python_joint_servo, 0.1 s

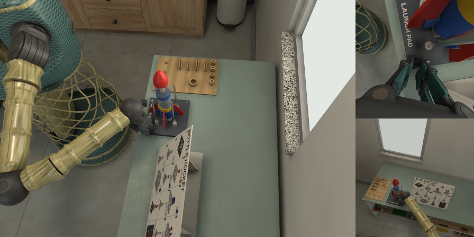R joints 126 103 49 132 -97 -83 -17, 462 -485 39, 11 12 -99, 75 -66 0, 17. Torso joints 595. Base. Camera 576 -1101 1236, 2 47 -88, 99 -16 -6
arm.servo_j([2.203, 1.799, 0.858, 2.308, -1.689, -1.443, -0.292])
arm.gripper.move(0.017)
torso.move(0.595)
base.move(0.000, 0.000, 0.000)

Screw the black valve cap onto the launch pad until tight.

arm.servo_j([2.234, 1.809, 0.826, 2.347, -1.766, -1.451, 0.148])
arm.gripper.move(0.010)
